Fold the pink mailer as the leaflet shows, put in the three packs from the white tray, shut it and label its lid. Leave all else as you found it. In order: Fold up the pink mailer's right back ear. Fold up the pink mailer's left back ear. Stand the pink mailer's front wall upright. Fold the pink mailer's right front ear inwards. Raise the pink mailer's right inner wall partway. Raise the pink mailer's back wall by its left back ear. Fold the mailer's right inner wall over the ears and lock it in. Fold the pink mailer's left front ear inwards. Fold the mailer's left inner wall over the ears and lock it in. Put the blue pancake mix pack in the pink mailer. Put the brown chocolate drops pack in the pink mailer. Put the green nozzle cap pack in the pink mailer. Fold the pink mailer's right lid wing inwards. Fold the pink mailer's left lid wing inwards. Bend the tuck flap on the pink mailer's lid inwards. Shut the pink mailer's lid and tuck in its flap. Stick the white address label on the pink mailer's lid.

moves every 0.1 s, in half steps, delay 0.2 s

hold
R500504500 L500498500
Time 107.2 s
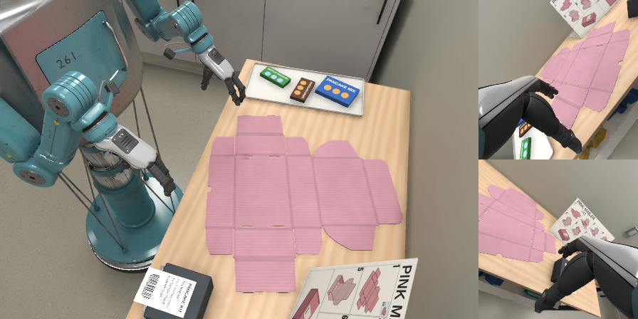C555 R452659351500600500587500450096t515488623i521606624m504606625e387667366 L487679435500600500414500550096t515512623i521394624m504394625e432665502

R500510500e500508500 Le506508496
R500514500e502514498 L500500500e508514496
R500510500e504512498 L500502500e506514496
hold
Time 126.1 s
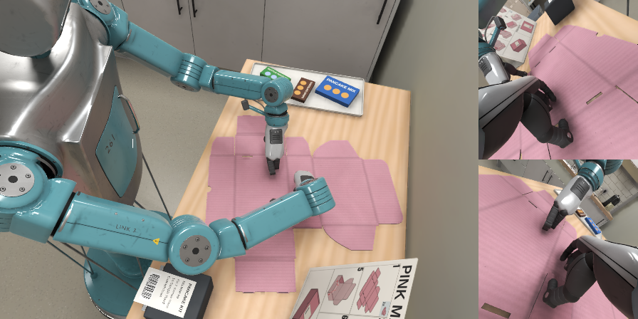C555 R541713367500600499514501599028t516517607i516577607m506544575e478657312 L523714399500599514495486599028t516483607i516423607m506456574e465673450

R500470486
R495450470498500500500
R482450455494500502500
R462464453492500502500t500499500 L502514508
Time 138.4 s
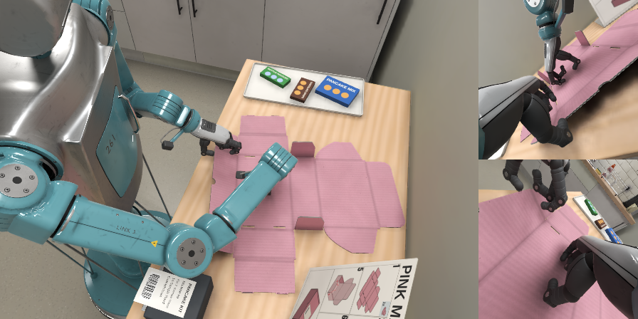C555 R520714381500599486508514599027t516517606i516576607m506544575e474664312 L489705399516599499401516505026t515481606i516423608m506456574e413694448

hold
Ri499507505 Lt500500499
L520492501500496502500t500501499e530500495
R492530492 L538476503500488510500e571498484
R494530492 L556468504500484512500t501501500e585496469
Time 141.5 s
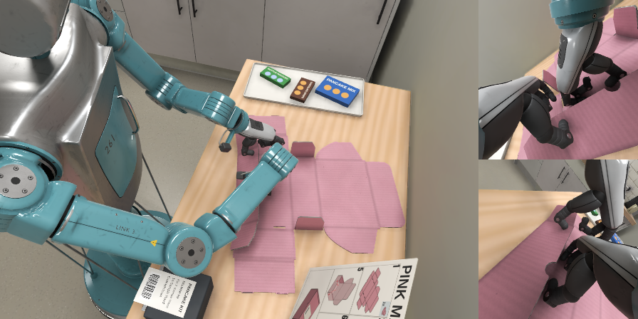C555 R520714381500599486507514599028t516517606i516577607m506544575e474664312 L517706401506600500402506484029t516484607i516423608m506456574e445688447

hold
L512518504
hold
hold
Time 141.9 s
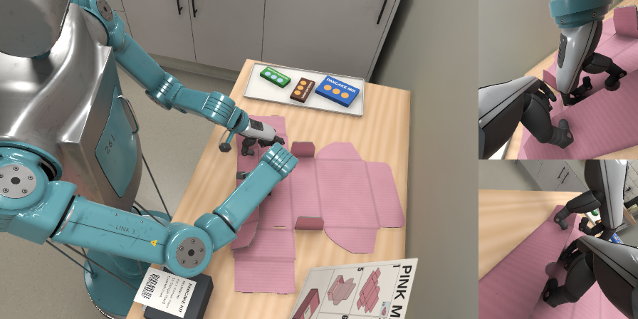C555 R520714381500599486507514599028t516517606i516577607m506544575e474663312 L517706401507600500402507484029t516483607i516423608m506456574e445688447

Lt501497499
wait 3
Lt500498499
Ri498513505
hold
hold
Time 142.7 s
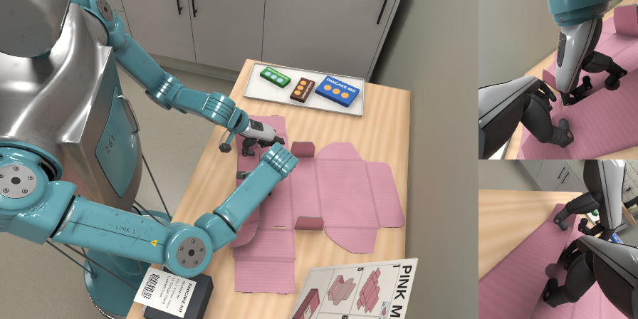C555 R520714381500599486507514599028t516517606i516577607m506544575e474663312 L517706401507600501402507484028t516483606i516423608m506456574e445688447

hold
hold
hold
Lt500498500
hold
hold
hold
hold
hold
Lt500498499
hold
hold
hold
Ri498513505
Lt499498500
hold
hold
hold
hold
Lt500498499
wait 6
Lt500497500
hold
hold
hold
Lt500497499
L506512504
Ri498514505 L494496504502498498500e500496512
L480478503502500496500e500496514
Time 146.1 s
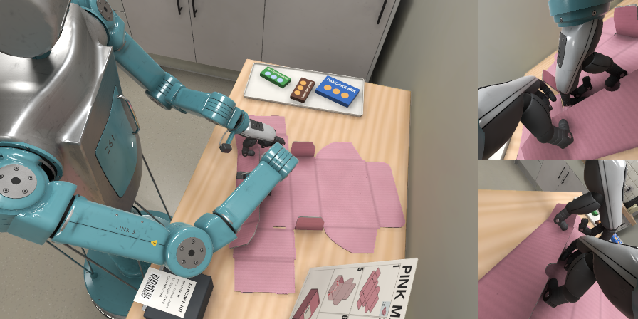C555 R520714381500599486507514599028t516517606i516577607m506544575e474663312 L517706401507600501402507483029t516483607i516423608m506456574e445688447

L466468501e494502510
Ri498514505 L456470496500502498500e488506506
L458478495500506498500t500501500
L462484495500508498500
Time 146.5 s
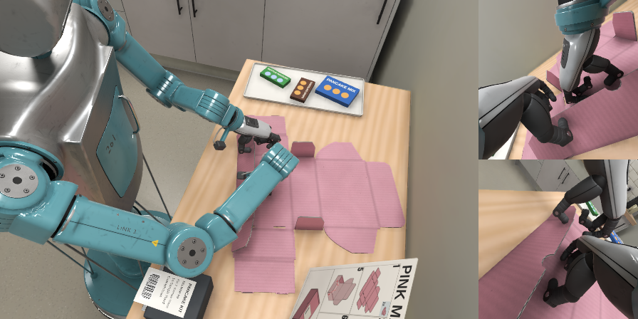C555 R521714381499599486506514599028t516517606i516577607m506544575e474664312 L512701401509600501402509483026t516481606i516423608m506456574e444688449

L466488497500508498500
L470486499502508496500t500501501
L476480499502506494500t500502501
Ri497514505 L482476499500504492500
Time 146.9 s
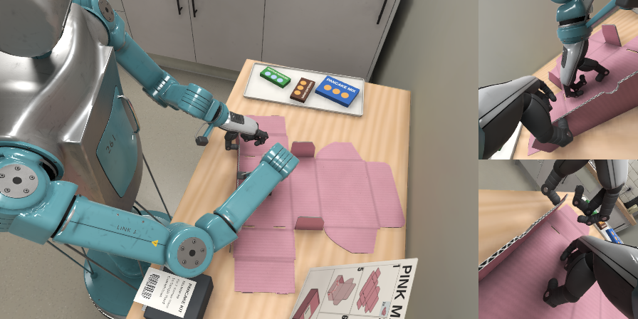C555 R521714381499599486506514599028t516517606i516577607m506544575e474663312 L504697400511599501401511489027t516482606i516423608m506456574e441689451

L490484500t500501500
hold
hold
hold
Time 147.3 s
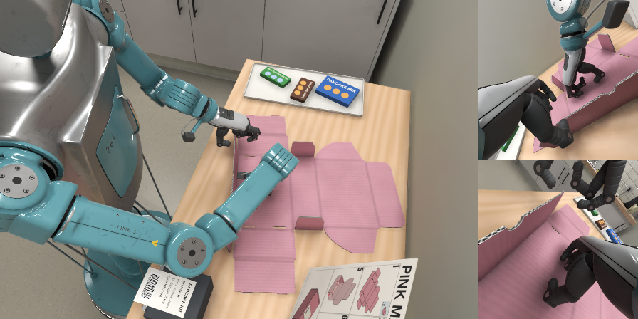C555 R520714381499599486506514599028t516517606i516577607m506544575e474663312 L500693400516599501402516491029t516483607i516423608m506456574e440689452

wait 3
L504502502
hold
hold
L504502500
hold
R498526492 L504504500500502500500t500498500i500503500
R499508482 L500510498500508506500t501495500i501505500
R499486468490502500500 L496520496500512514500i501505500
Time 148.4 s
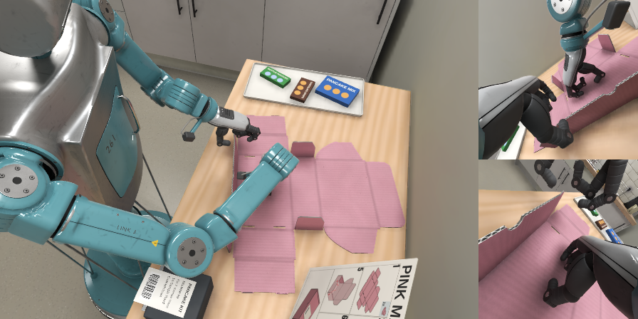C555 R520714381499599486506514599028t516517606i516577607m506544575e474663312 L501693400516599501402516492028t516483607i516424608m506456574e440689452

R502478436488504494500 L496522492499514516500t501496500i501505500
R505476404487506486500i499503501 L494520488499514516500i500505500
R502474390487506484500i502491497 L495518484502514514500t500498500i500505500
R500472392489506486500i502488496 L495516482502512512500i501505500
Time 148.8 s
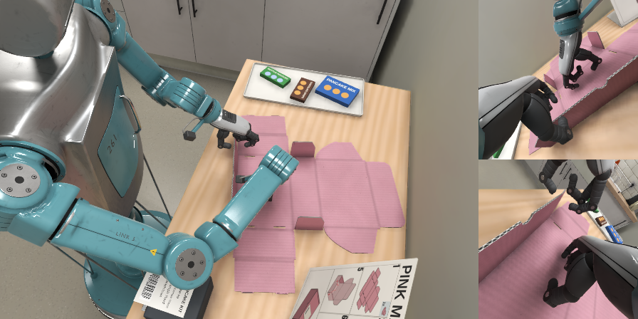C555 R521710369504598479510520597035t516517606i514590612m506544575e473663301 L499697398505600500400505501020t517478607i517430608m506456574e440689452

R496464398490506488500i502489496 L497512476t500497500i501505500
R485452403492504492500 L497506470t500496500i500505500
R473440411496502496500 L497502466t500496500i500505500
R463438421e469464423 L499502466t501496500i501505500
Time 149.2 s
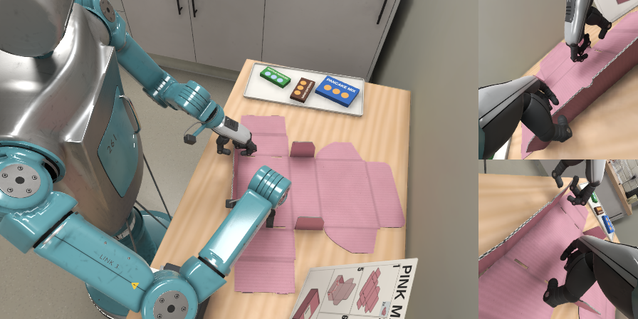C555 R520702347512595473516525595028t516517606i516578608m506544575e467659283 L498700393500600500400500507014t517475607i518436608m506456574e442689449

R440450436 L499502466t501496500i501505500
R418466449 L499502466t501496500i501505500
R399484462 L499502468t500496500i500505500
R395500472 L499502470t500496500i500505500
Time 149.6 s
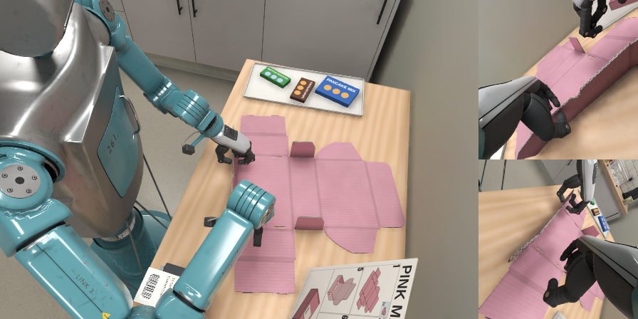C555 R508691332513595472516526595028t516517606i516577608m506544575e458653267 L498700386500600500400500506006t518470607i519442608m506456574e443689442

R407522481 L499502480t500496499i501505499
R426544485 Lt500496499i501504499
R458568491 Lt500496500
R490582494 Lt500496500
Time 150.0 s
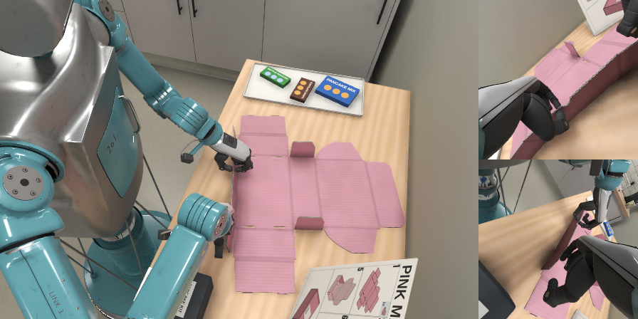C555 R488695327513595472516526595028t516517606i516577608m506544575e445652257 L498700382500600501400500506000t518465606i520448608m506456574e444689439

R520572487 L508504500t501495497i501505497m500500499
R539548475 L514508500t501489492i502511492m500500497
R551526466 L510512500t502484489i503516489
R557510466 L504516500i503515490m500500497
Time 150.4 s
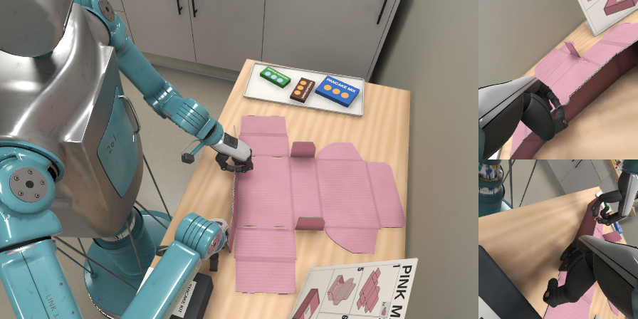C555 R491709324512595472516526595028t516517606i516577608m506544575e442655257 L499701382500600500400500506000t518463606i520449607m506456573e444689439

R563502482500502504500 L500516500m500500497
R566500506502504510500 Li503516490m500500497
R555502532501504516500 Lm500500497
R540502551501504518500
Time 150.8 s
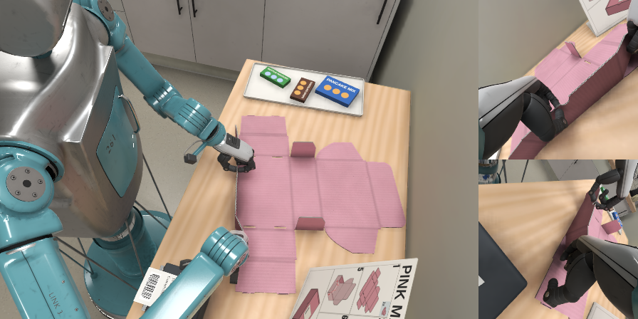C555 R503710321508596473516526595028t516517606i516577608m506544575e448656261 L500701382501600500400501506000t518463605i519449606m506456569e444689439

R520504563503504516500 Lm500500497
R502504564502504512500
R484504559 Lm500500497
R474502553500502502500
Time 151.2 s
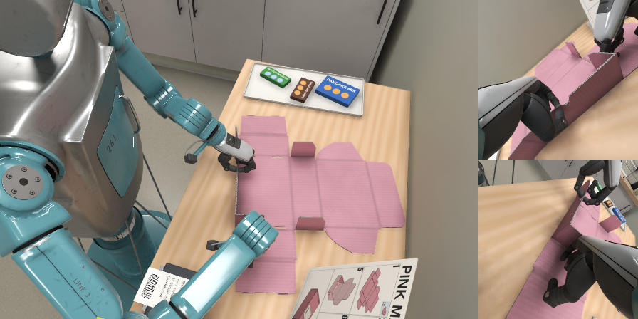C555 R507711333496597474515526595028t516517606i516576608m506544575e458660272 L500701382501600500400501506000t518463605i520449606m506456566e444689439

R469500541
R469500529i500501500 Lm500499498
R479502515
hold
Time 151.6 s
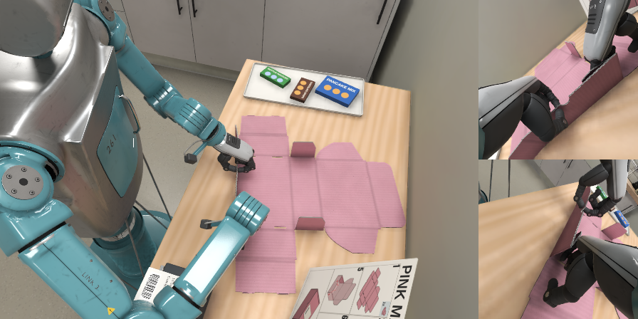C555 R501711342495597474516526595028t516517606i516577608m506544575e458663275 L500701382501600500400501506000t518464605i520450606m506456564e444689439

L500516500
Le500500508
hold
R498502502
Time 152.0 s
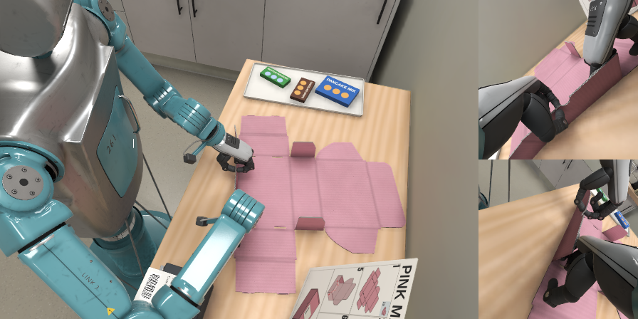C555 R500711342495597475517526595028t516517606i516577608m506544575e458663275 L499701382501600500400501506000t518464605i520450606m506455562e444689440

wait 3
R502502498
R519502483
R537502463
R540500445498498496500
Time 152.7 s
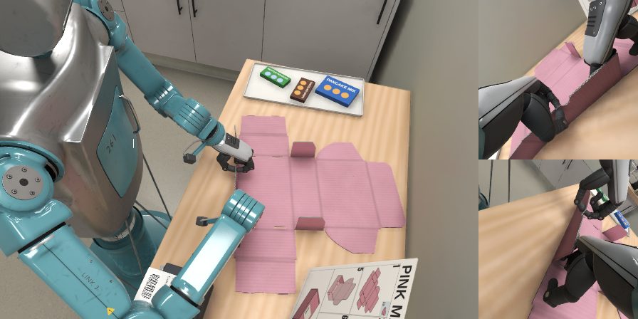C555 R501711342494597475517526595028t516517606i516577608m506544575e458663275 L500701382501600500400501506000t518464605i520450606m506455562e445688440

R528496435500498494500
R512494432502496490500
R500496432506496488500
R496494442518496493500
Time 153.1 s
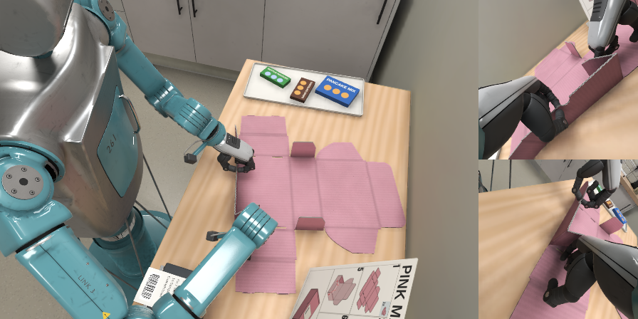C555 R507710332497597474516526595028t516517606i516577608m506544575e457660271 L500701382501600500400501506000t518464605i520450606m506455562e445688440

R500490452530496497500
R502490456536496499500
R501492458536496501500
R503492458536498501500
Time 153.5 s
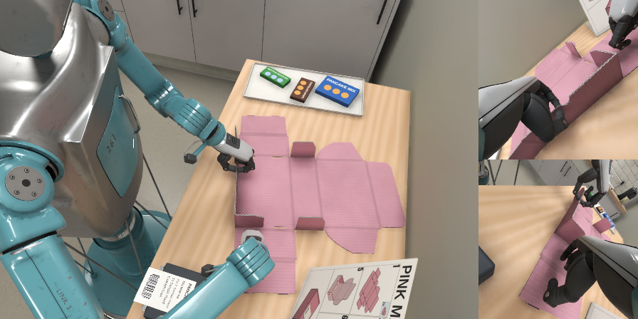C555 R507709319503599490514509599028t516517606i516577608m506544575e446656259 L500701382501600500400501506000t518464605i520450606m506455562e445688440

R503492458536498501500
R503494462536496499500
R503496470536496499500e486506498
R501498480536498497500
